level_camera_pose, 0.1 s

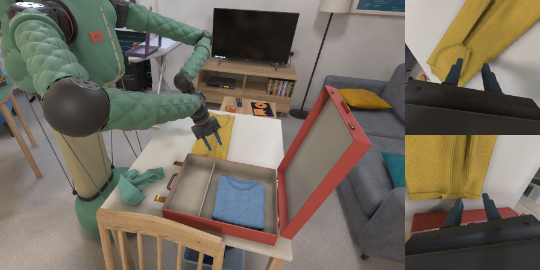R 73 595 792, 44 89 -6, 87 -41 28, 41. L 26 585 1030, 52 85 -10, -83 47 -29, 40. Base. Camera 668, 2 57 82, 100 -3 0
R518649448544589494587459528041 L506646508552585490417547471040 B500500500

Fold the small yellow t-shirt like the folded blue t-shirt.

R520649448535593495587469539041 L505646501546588490418539459040
